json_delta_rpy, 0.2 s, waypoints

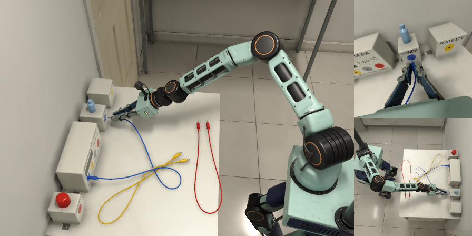R 765 -124 66, 81 15 -57, 18 -98 0, 10. Base. Camera 295 728 1184, 17 -62 -77, -96 -27 1

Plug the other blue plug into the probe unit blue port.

{"arm": {"position": {"x": 8.7, "y": 2.4, "z": 0.0}, "grip": 0.00}, "base": {"forward": -0.1, "left": -0.1, "turn_left": 0.0}}
